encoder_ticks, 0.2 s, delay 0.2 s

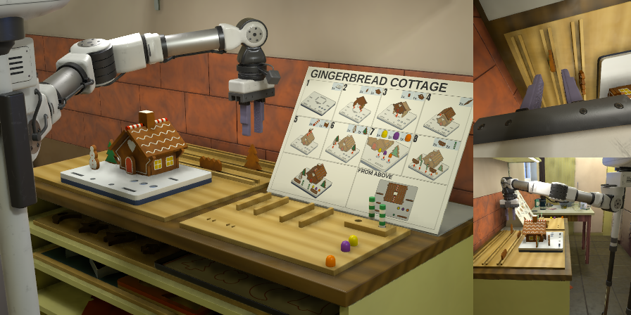R joints -23 103 89 67 78 96 55, 856 -121 968, -1 0 -100, -99 16 1, 32. Torso joints 587. Base. Camera -602 -1051 1360, 80 54 -26, 55 -83 -2
1787,3217,3062,2806,2941,3142,2672,32,587,0,0,2048

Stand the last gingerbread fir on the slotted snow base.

1784,3213,3063,2811,2944,3135,2672,32,587,0,0,2048
